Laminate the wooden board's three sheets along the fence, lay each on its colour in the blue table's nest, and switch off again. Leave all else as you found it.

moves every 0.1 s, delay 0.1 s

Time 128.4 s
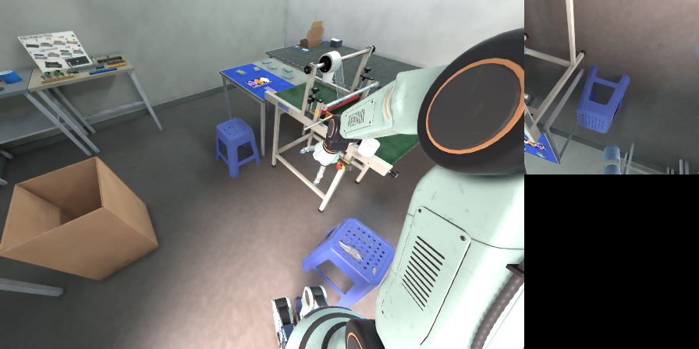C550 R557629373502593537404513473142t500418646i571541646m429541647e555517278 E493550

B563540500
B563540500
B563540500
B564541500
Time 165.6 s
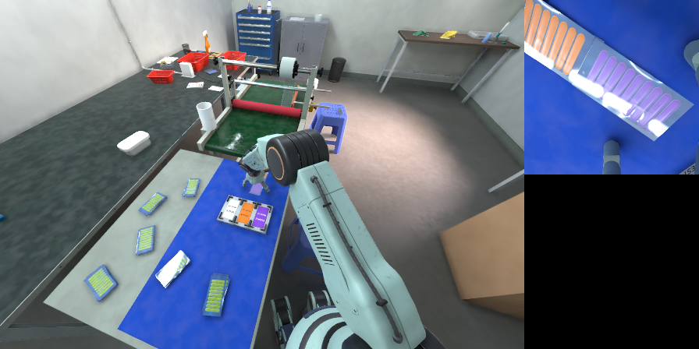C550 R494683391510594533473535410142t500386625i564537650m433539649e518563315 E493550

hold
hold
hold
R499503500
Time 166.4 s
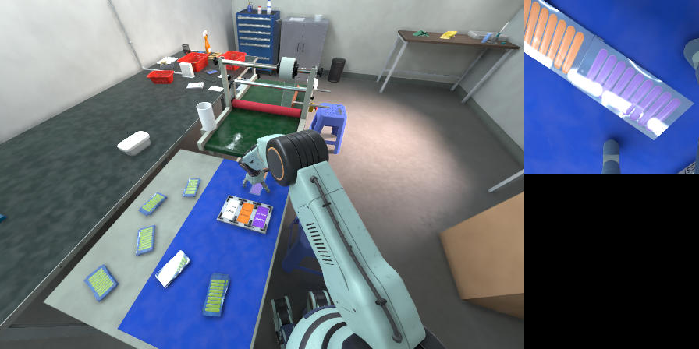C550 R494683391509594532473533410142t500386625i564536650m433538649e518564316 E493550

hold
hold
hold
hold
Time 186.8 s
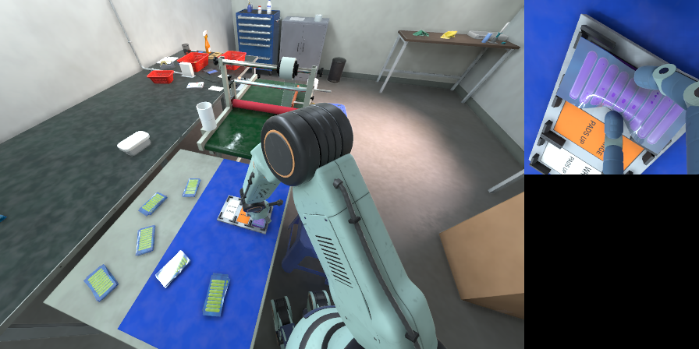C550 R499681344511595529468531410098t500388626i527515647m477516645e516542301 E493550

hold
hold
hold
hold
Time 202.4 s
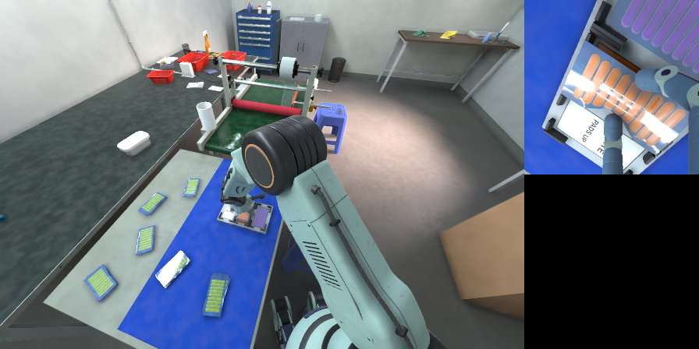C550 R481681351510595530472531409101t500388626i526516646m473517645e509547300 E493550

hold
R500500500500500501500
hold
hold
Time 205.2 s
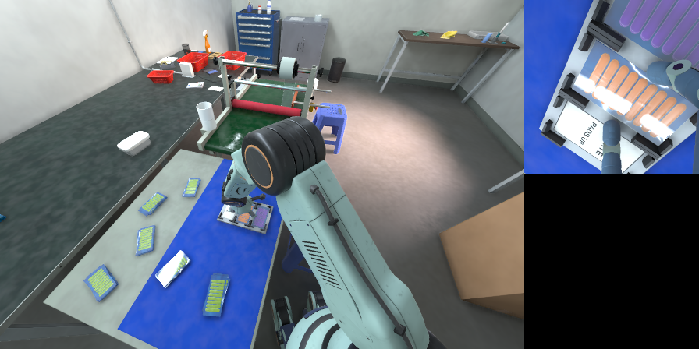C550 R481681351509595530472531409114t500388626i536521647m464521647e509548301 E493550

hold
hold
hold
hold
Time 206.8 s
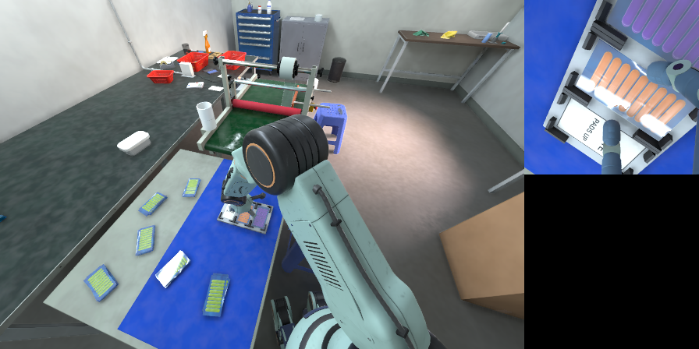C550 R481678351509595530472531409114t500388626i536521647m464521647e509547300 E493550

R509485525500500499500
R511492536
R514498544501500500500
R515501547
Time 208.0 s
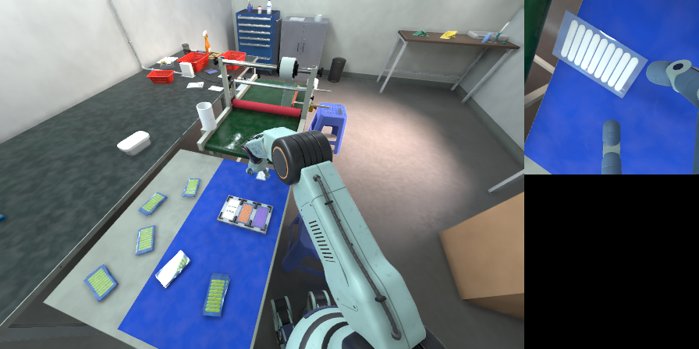C550 R498675404510594532473533410114t500388626i536521647m464521647e521566317 E493550

R508505524
R504502512
hold
hold
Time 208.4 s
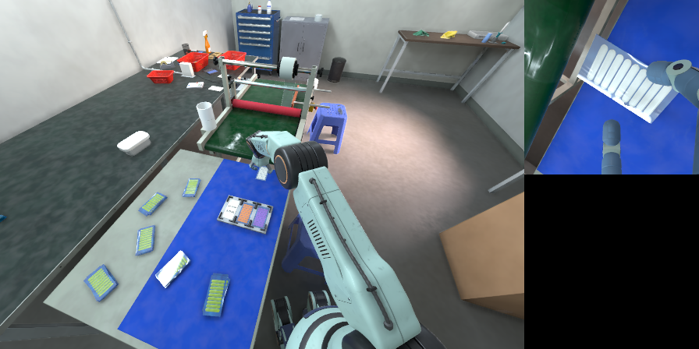C550 R501676413510594532473534410114t500388626i536521647m464521647e523576322 E493550

R499500500
hold
hold
hold
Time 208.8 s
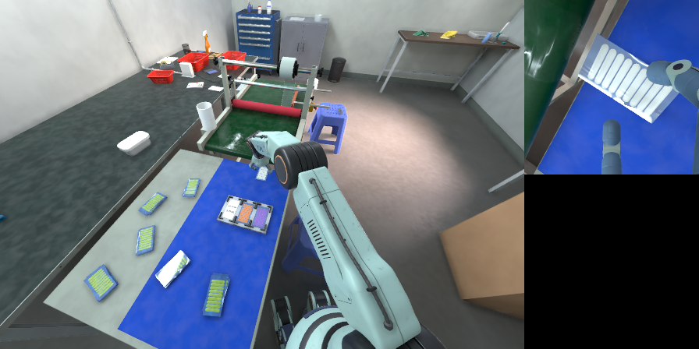C550 R501676413510594532473534410114t500388626i536521647m464521647e523576322 E493550

hold
hold
hold
hold
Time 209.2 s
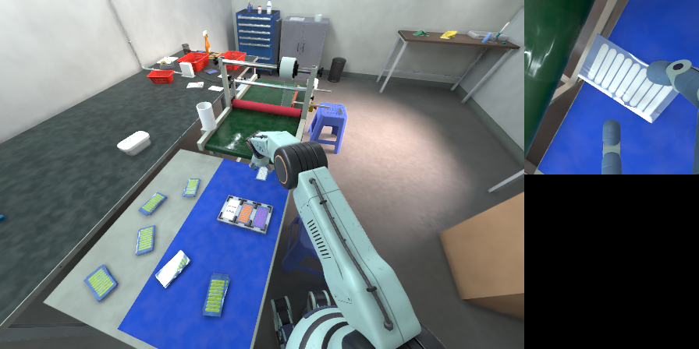C550 R501676413510594532473534410114t500388626i536521647m464521647e523576322 E493550

hold
hold
hold
hold
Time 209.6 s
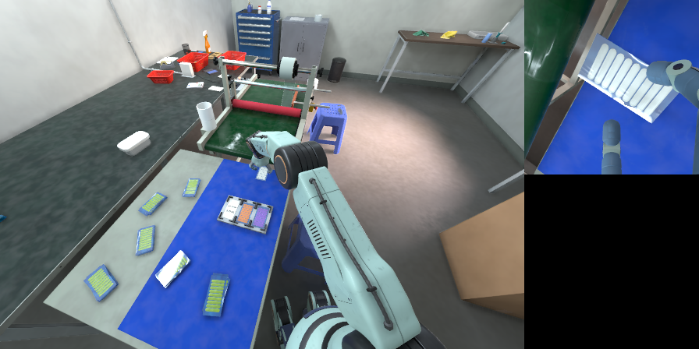C550 R501676413510594532473534410114t500388626i536521647m464521647e523576322 E493550

R501507504500498500500
R501513506500497500500
R501514505500497500500
R500511504
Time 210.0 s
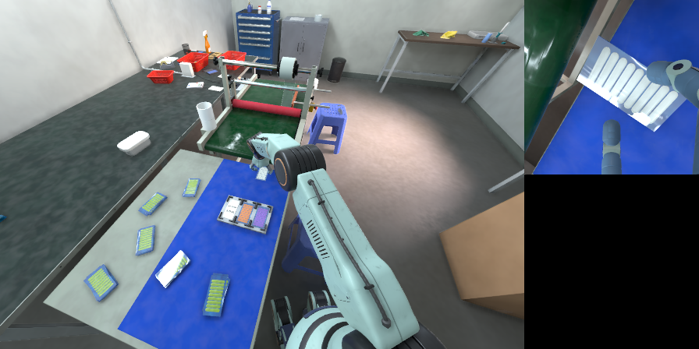C550 R501679414509594533475534409114t500388626i536521647m464521647e523579323 E493550

R500509502
R500508500
R500505500
hold
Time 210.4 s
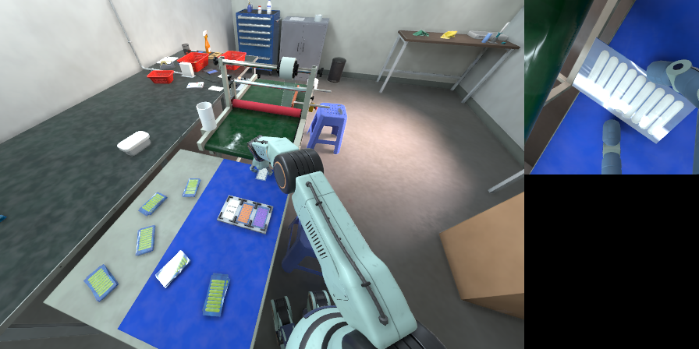C550 R501684415509594533476534409114t500388626i536521647m464521647e523583323 E493550

hold
hold
hold
hold
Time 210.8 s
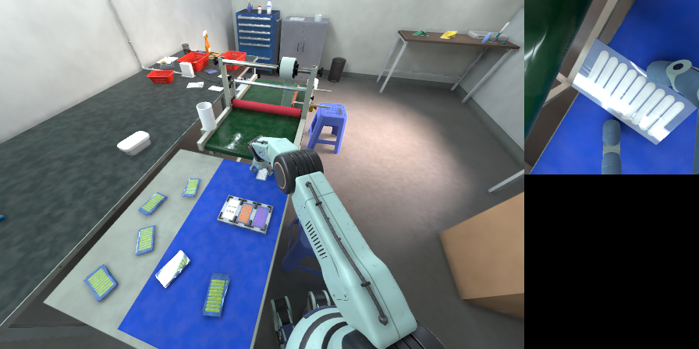C550 R501684415509594533476534409114t500388626i536521647m464521647e523584324 E493550

hold
hold
hold
hold
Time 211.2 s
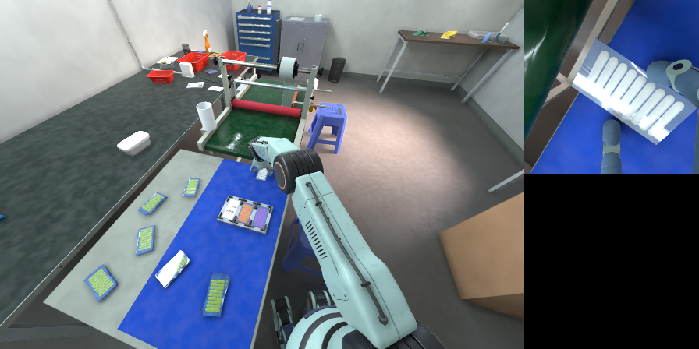C550 R501684415509594533476534409114t500388626i536521647m464521647e523584324 E493550

hold
hold
hold
hold
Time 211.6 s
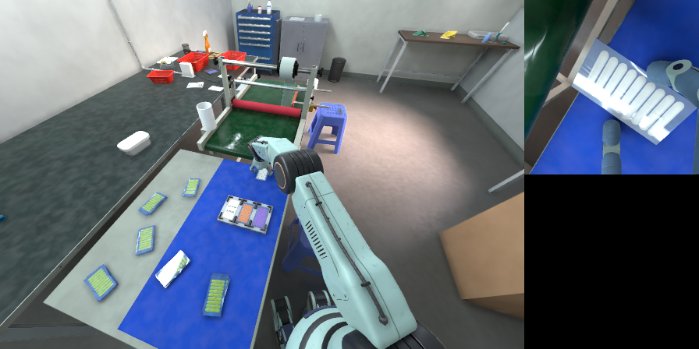C550 R501684415509594533476534409114t500388626i536521647m464521647e523584324 E493550

hold
hold
Ri497498500m503498500
Ri493496500m507496500
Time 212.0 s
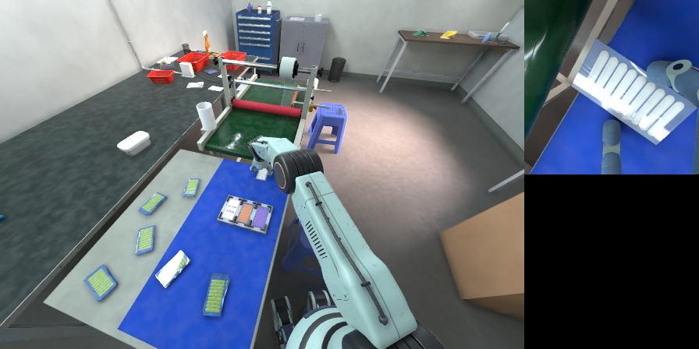C550 R501684415509594533476534409114t500388626i536521647m464521647e523584324 E493550

hold
hold
hold
hold
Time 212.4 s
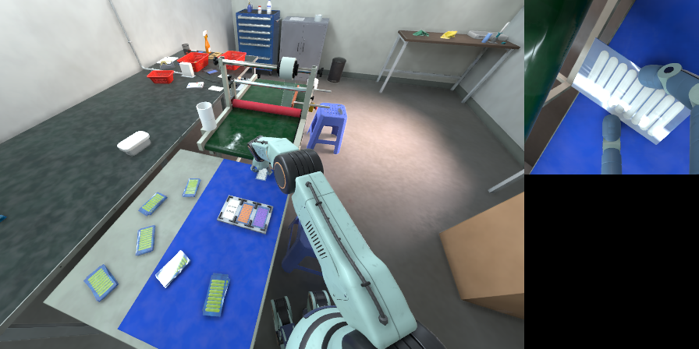C550 R501684415509594533476534409105t500388626i530517647m470517647e523584324 E493550

hold
hold
hold
hold
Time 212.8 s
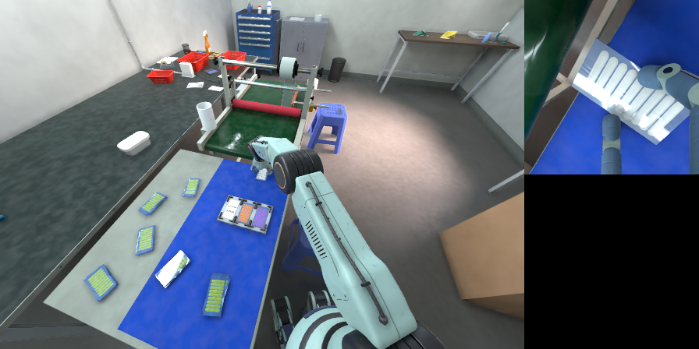C550 R501684415509594533476534409104t500388626i529517647m471517647e523584324 E493550

hold
hold
hold
hold
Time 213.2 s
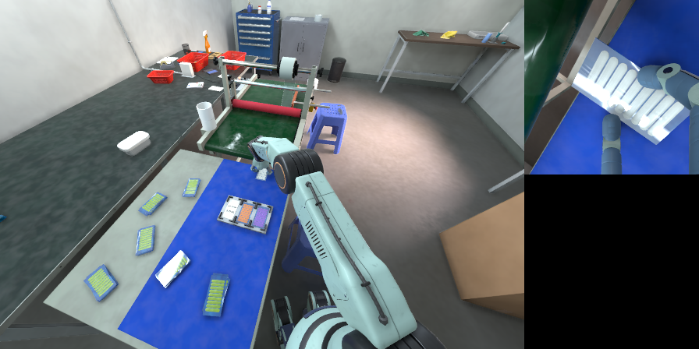C550 R501684415509594533476534409104t500388626i529517647m471517647e523584324 E493550

hold
hold
hold
Ri507504500m493504500
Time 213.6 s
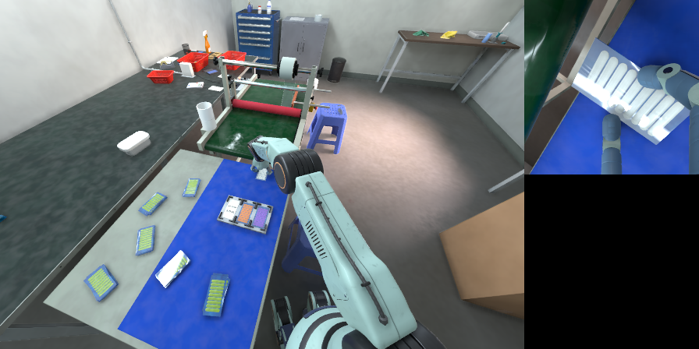C550 R501684415509594533476534409104t500388626i529517647m471517647e523584324 E493550

hold
hold
hold
hold
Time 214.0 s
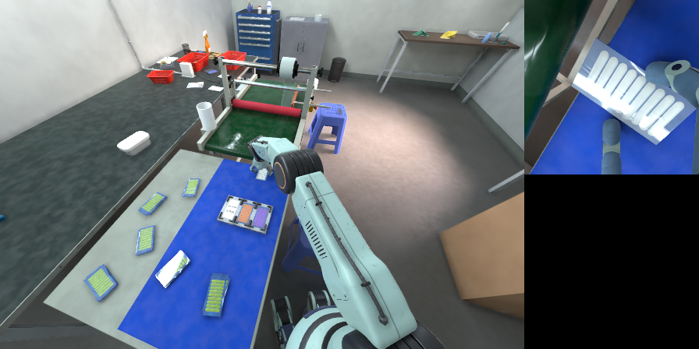C550 R501684415509594533476534409113t500388626i536520647m465520647e523584324 E493550

hold
hold
hold
hold
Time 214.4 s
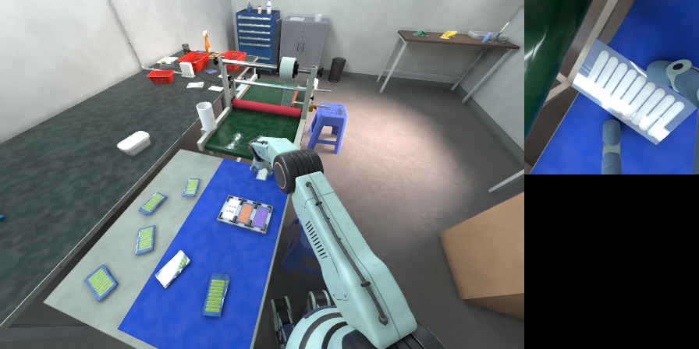C550 R501684415509594533476534409114t500388626i536520647m464521647e523584324 E493550

hold
hold
hold
hold
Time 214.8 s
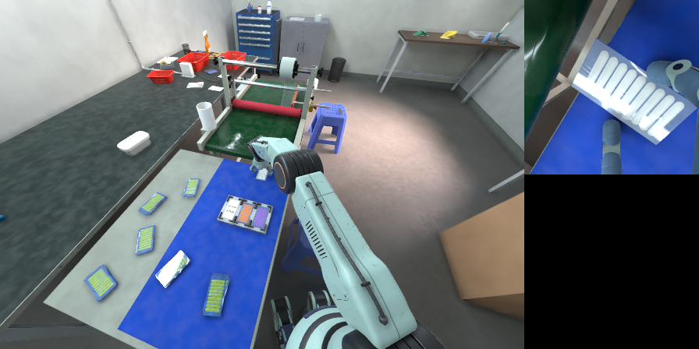C550 R501684415509594533476534409114t500388626i536521647m464521647e523584324 E493550

hold
hold
hold
hold
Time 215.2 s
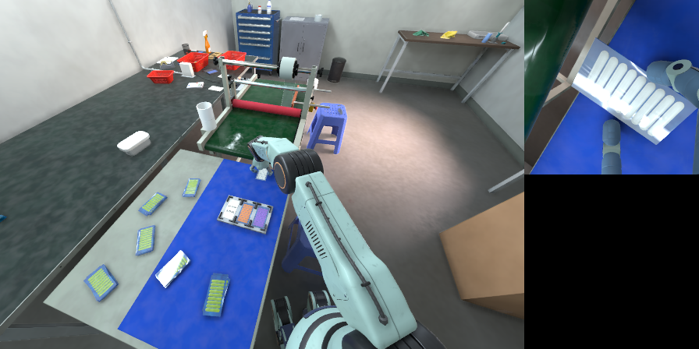C550 R501684415509594533476534409114t500388626i536521647m464521647e523584324 E493550

hold
hold
R500501499
hold
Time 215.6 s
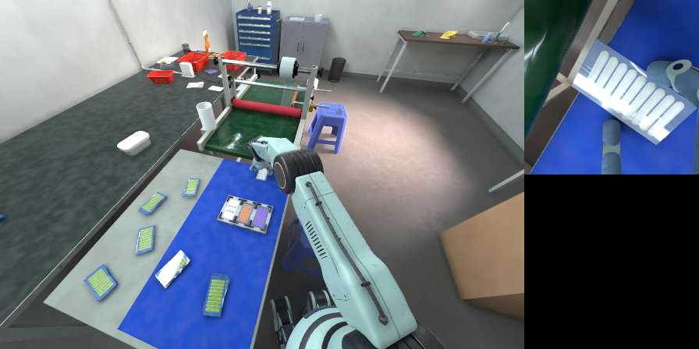C550 R501684415509594533476534409114t500388626i536521647m464521647e523584324 E493550

hold
hold
hold
hold
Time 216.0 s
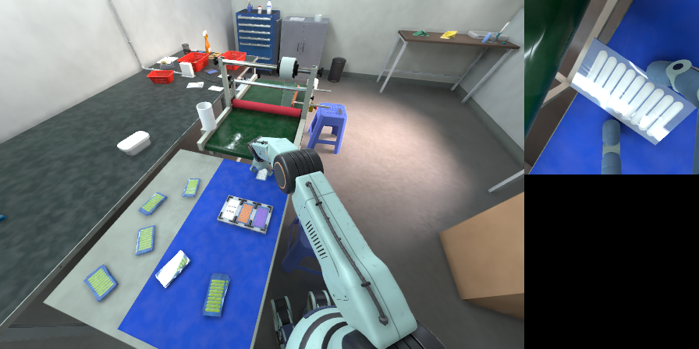C550 R501684415509594533476534409114t500388626i536521647m464520647e523584324 E493550

hold
Ri493496500m507497500
Rm509495500
Ri494497500
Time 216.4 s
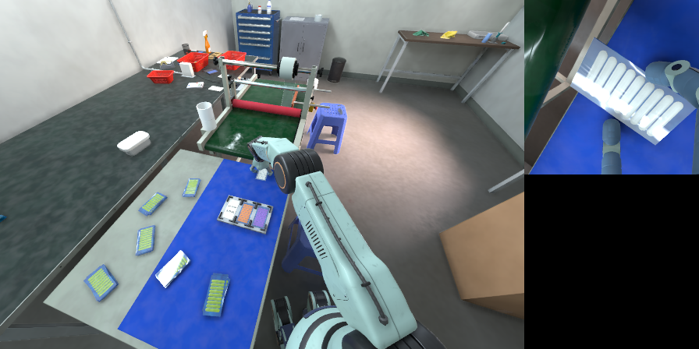C550 R501684415509594533476534409110t500388626i533519647m467519647e523584324 E493550

Rm504498500
Ri494499499m505498499
Ri493499499m504499498
Ri492499499m504500498
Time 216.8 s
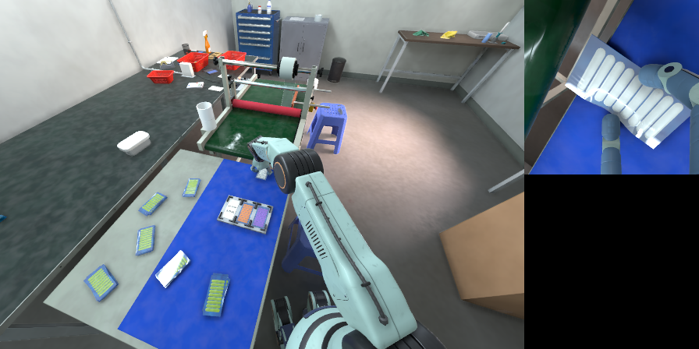C550 R501684415509594533476534409104t500388626i530517647m471516647e523584324 E493550

Ri494500499m503501498
Ri497502499m502502499
Ri502502500m499501500
Ri505501501m497500501
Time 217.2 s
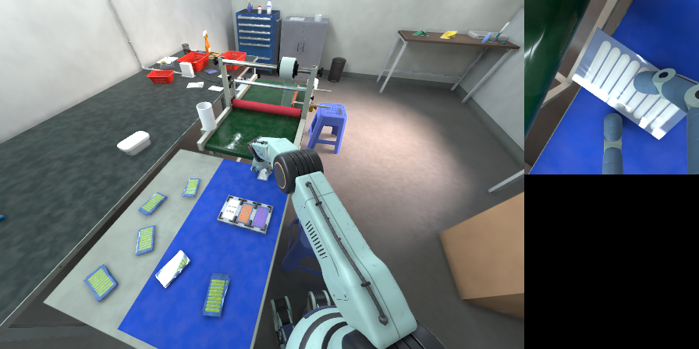C550 R501684415509594533476534409099t500388626i524517646m474517645e523584323 E493550

Ri505500501
Rm498500501
hold
hold
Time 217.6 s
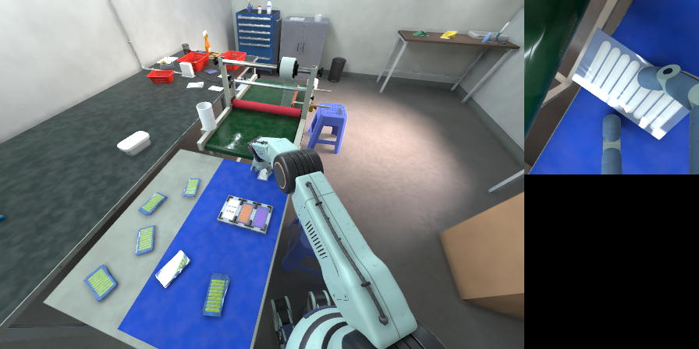C550 R501684415509594533476534409103t500388626i529517646m471517646e523584324 E493550

hold
hold
hold
hold
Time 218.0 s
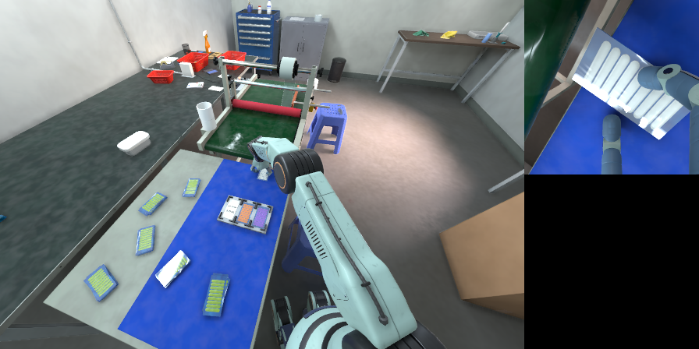C550 R501684415509594533476534409104t500388626i529517646m471517646e523584324 E493550

hold
hold
hold
hold
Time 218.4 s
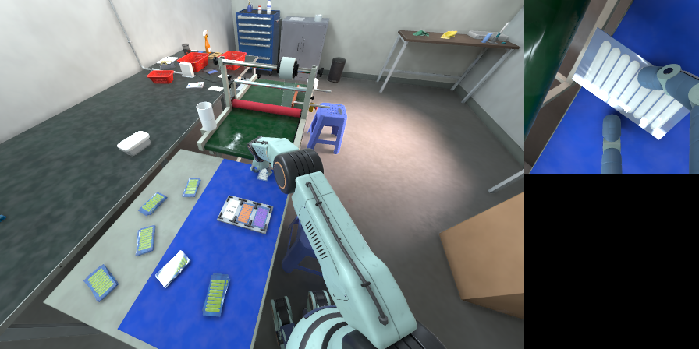C550 R501684415509594533476534409104t500388626i529517646m471517646e523584324 E493550

hold
hold
hold
hold
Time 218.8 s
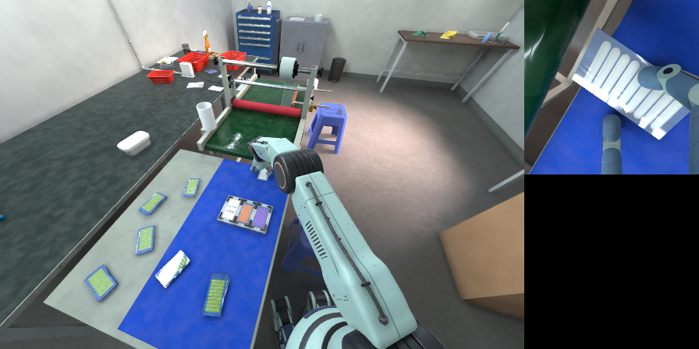C550 R501684415509594533476534409104t500388626i529517646m471517646e523584324 E493550

hold
hold
hold
hold
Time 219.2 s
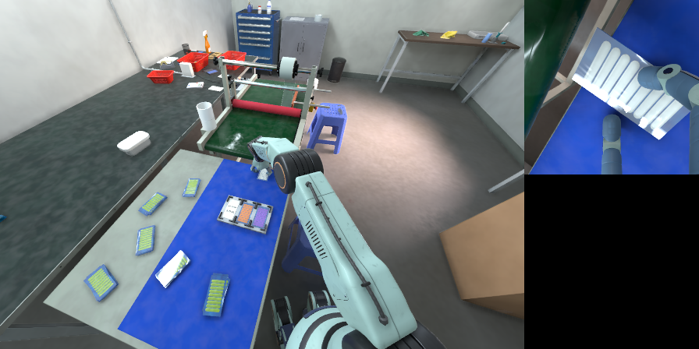C550 R501684415509594533476534409104t500388626i529517646m471517646e523584324 E493550

hold
hold
hold
hold
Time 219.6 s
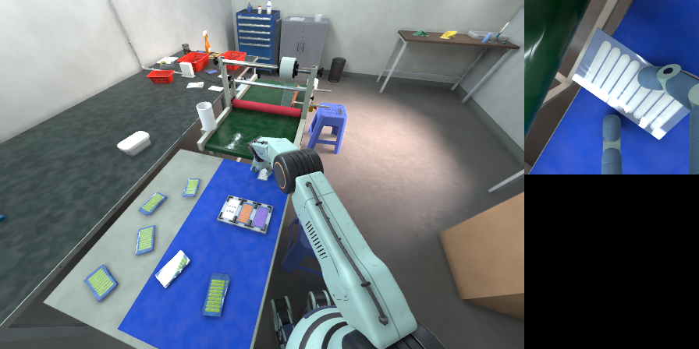C550 R501684415509594533476534409104t500388626i529517646m471517646e523584324 E493550

hold
hold
hold
hold
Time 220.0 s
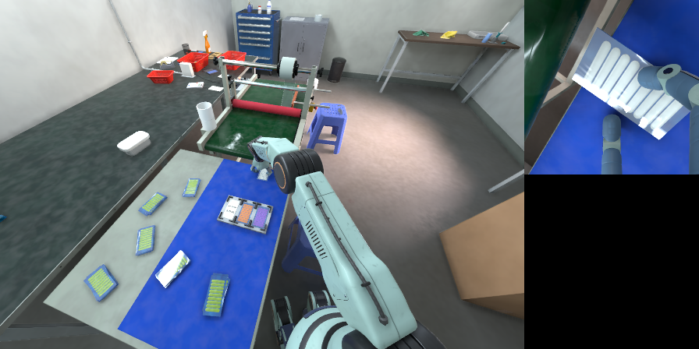C550 R501684415509594533476534409104t500388626i529517646m471517646e523584324 E493550

hold
hold
hold
hold
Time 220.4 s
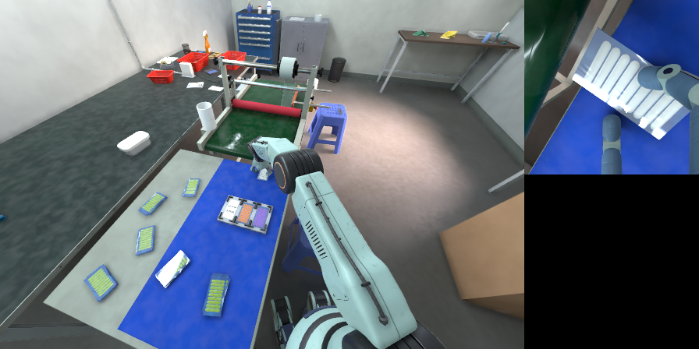C550 R501684415509594533476534409104t500388626i529517646m471517646e523584324 E493550

hold
hold
hold
hold
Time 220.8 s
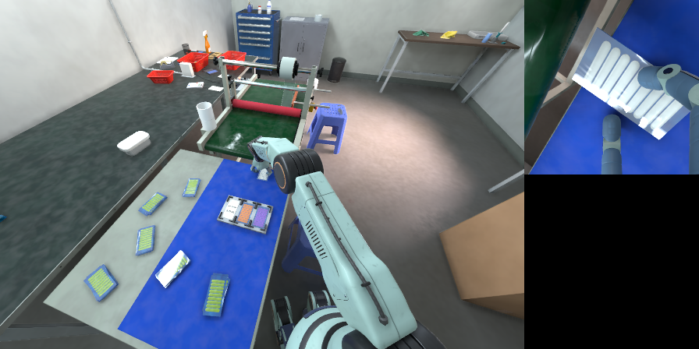C550 R501684415509594533476534409104t500388626i529517646m471517646e523584324 E493550

R501497500
R502495500500500501500
R505496500
R507498501501500501500
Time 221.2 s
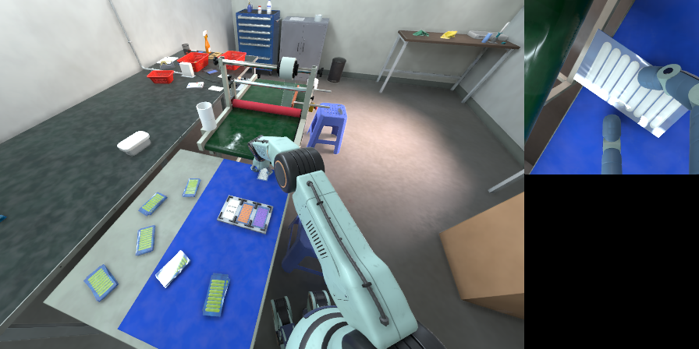C550 R502683415508594533476534409104t500388626i529517646m471517646e523582323 E493550

R505500500
hold
hold
hold
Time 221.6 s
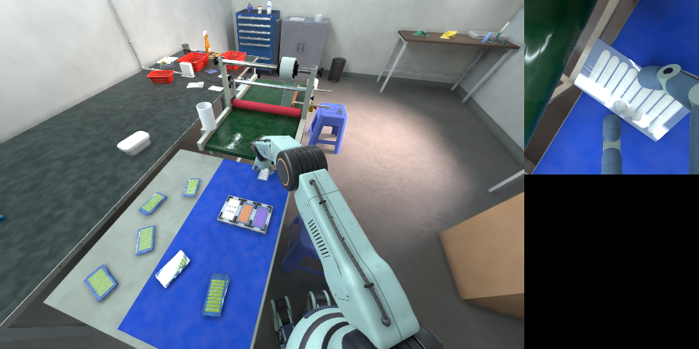C550 R503683415508594534476535409104t500388626i529517646m471517646e525581323 E493550

hold
hold
hold
Ri507504500m494503500
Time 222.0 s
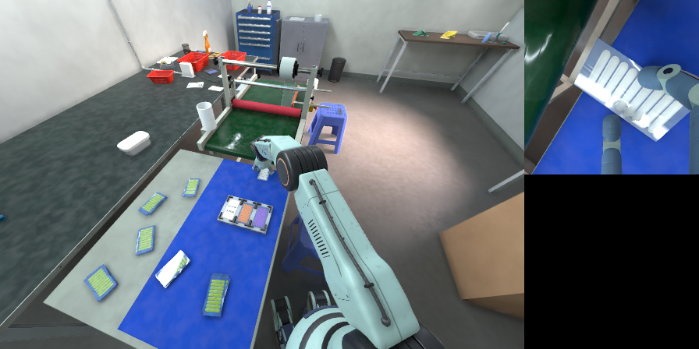C550 R503683415508594534476535409104t500388626i529517646m471517646e525581323 E493550

hold
Ri506503500
hold
hold
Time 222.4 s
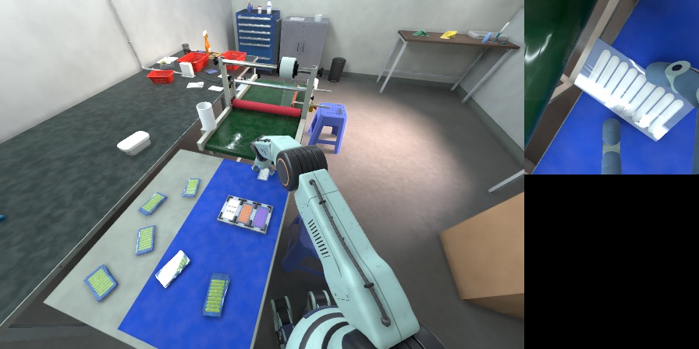C550 R503683415508594534476535409113t500388626i535521647m465520646e524581323 E493550

hold
hold
hold
hold
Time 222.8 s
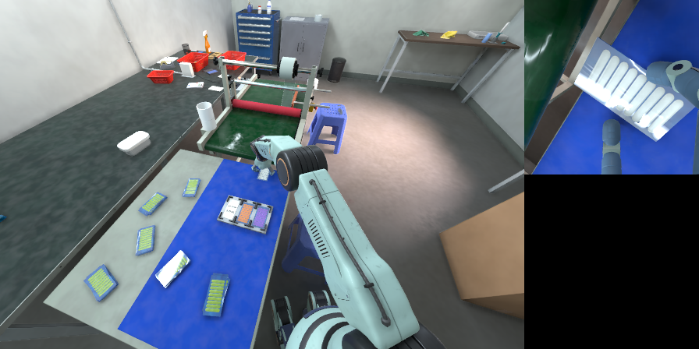C550 R503683415508594534476535409113t500388626i536521647m465520646e524581323 E493550

hold
hold
hold
hold
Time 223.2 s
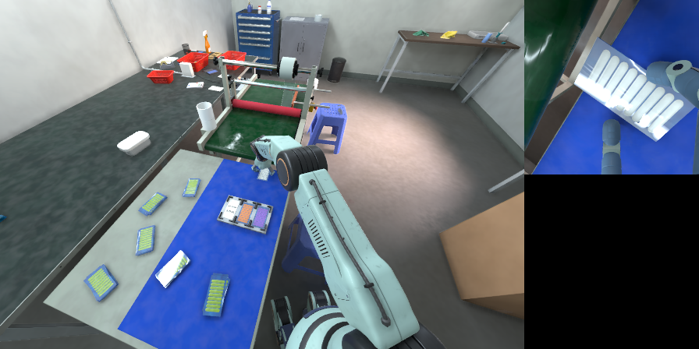C550 R503683415508594534476535409113t500388626i536521647m465520646e524581323 E493550

R500501500
R500503501
R500504501
R500504500
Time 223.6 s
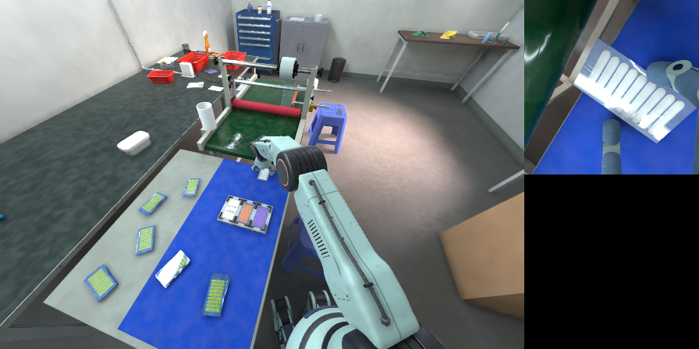C550 R503684415508594534476534409113t500388626i536521647m465520646e524581324 E493550

R500503500
R500503500
R500500500
hold
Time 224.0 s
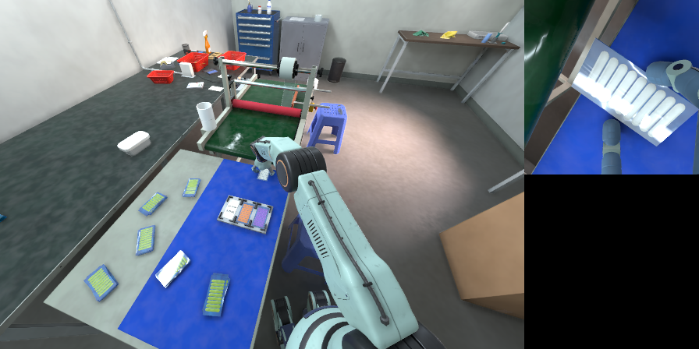C550 R503684415508594534476534409113t500388626i536520646m465520646e524582324 E493550

hold
hold
hold
hold
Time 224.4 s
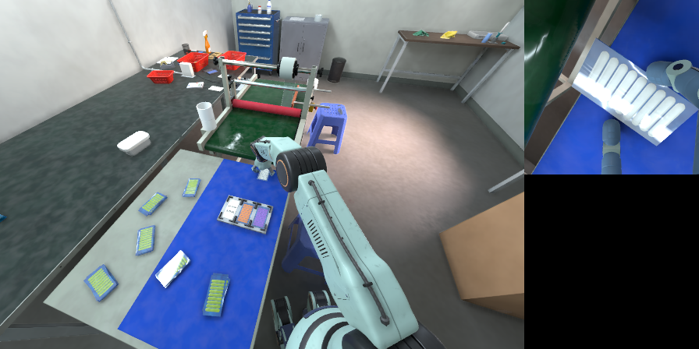C550 R503684415508594534476534409113t500388626i536520646m465520646e524582324 E493550

hold
hold
hold
hold
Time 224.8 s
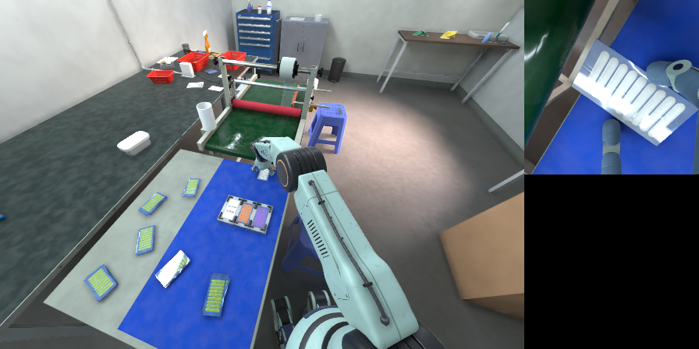C550 R503684415508594534476534409113t500388626i536520646m465520646e524582324 E493550

R500501499
hold
hold
Ri500502501
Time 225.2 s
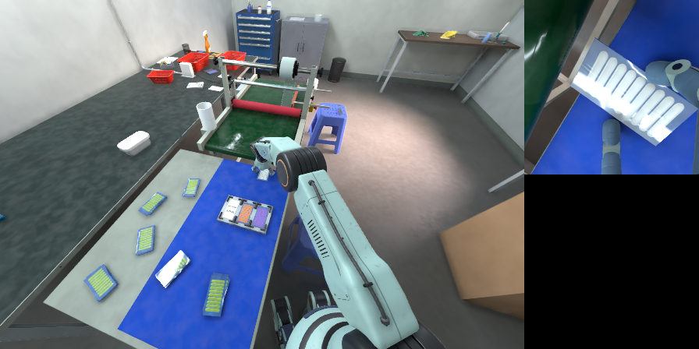C550 R503684415508594534476535409113t500388626i536520646m465520646e524582324 E493550

Ri501503501
Ri501504501
Ri501505501
Ri501505501
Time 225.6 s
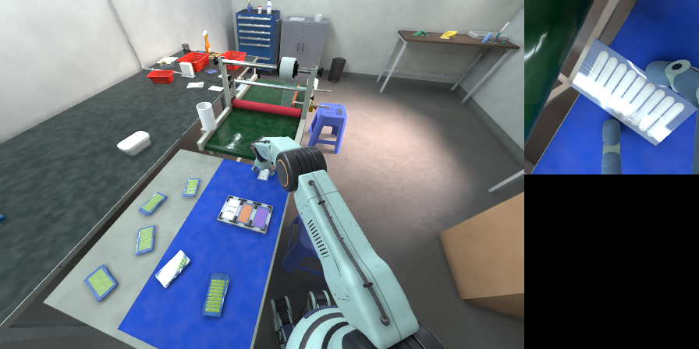C550 R503684415508594534476535409113t500388626i535520647m465520646e524582324 E493550

Ri502506500
Ri502505500m503499500
R499502500i490496500m507496500
Ri488494500m507496500
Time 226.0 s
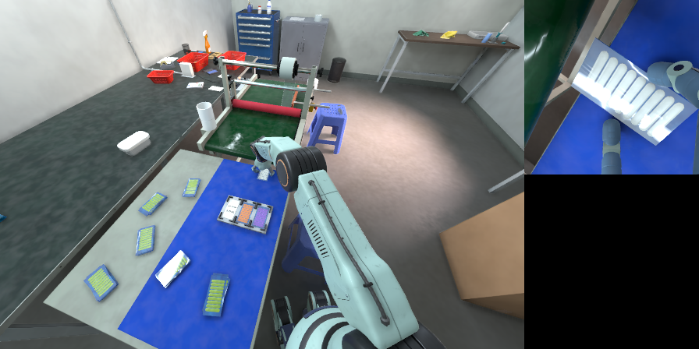C550 R503684415508594534476535409113t500388626i536522647m465520646e524582324 E493550

hold
Rm506497500
Rm507497499
Rm509497499
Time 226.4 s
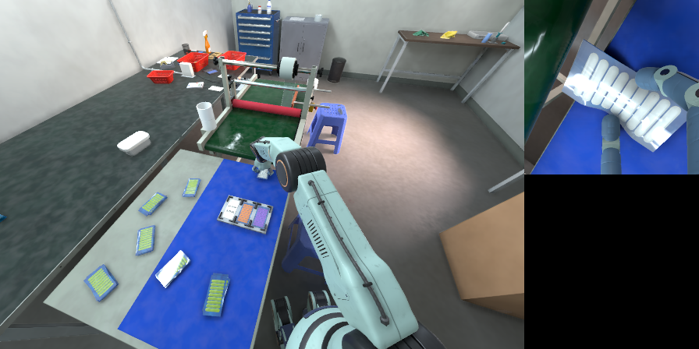C550 R503685415508594534476534409102t500388626i527516647m471516647e524582324 E493550

Rm509498498
Rm507500498
Rm503502499
Rm498503499
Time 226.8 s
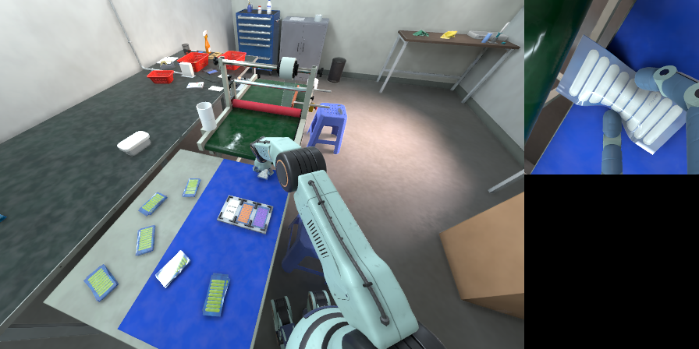C550 R503685415508594534476534409098t500388626i526516647m477514646e524582324 E493550

Rm494504500
Rm491504501
Rm492502501
Rm495499501
